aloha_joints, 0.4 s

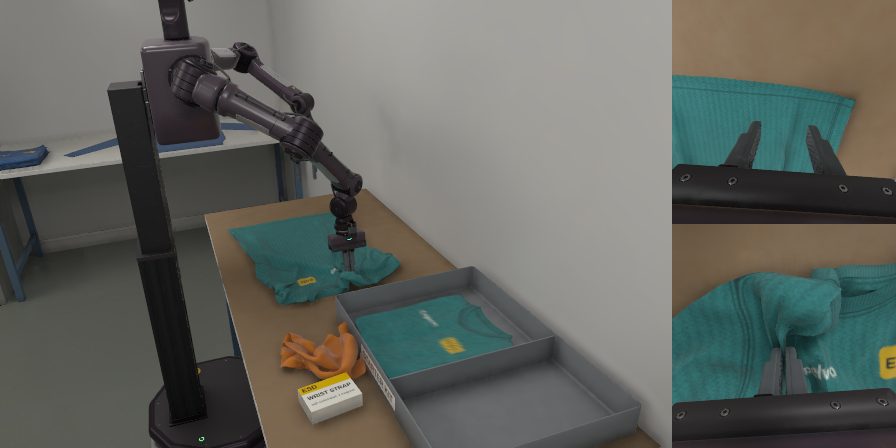R joints 61 25 -111 62 -55 -17 38, 462 -229 823, 0 -18 -98, -100 -3 1, 4. L joints 88 48 -123 92 -56 -3 45, 465 281 972, 0 0 -100, 100 2 0, 50. Torso joints 937. Base. Camera 14 -1662 1645, 25 88 -40, 95 -30 -5
[1.533, 0.836, -2.140, 1.605, -0.973, -0.045, 0.787, 0.45, 1.057, 0.443, -1.933, 1.082, -0.957, -0.295, 0.665, 0.03, 0.937, 0.000, 0.000, 0.000]

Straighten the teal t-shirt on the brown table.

[1.534, 0.837, -2.140, 1.605, -0.973, -0.045, 0.787, 0.45, 1.056, 0.439, -1.934, 1.075, -0.957, -0.293, 0.663, 0.36, 0.937, 0.000, 0.000, 0.000]
